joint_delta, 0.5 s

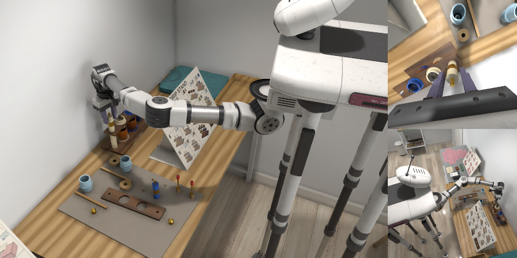R joints -28 96 97 66 82 87 167, 881 -57 183, 0 0 -100, 42 91 0, 37. Torso joints 686. Base. Camera 217 1004 1126, 20 -74 -64, -96 -28 1

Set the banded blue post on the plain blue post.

R389573469644444525358500 T499
